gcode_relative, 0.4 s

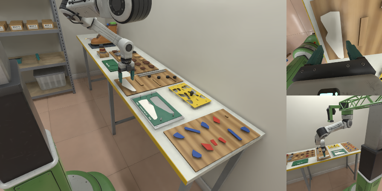R 501 323 915, 0 -1 -100, 99 -11 0, 74. Base. Camera 20 -512 1450, 50 66 -57, 82 -57 5

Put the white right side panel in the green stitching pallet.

G91 G1 X0.8 Y17.6 Z-17.0
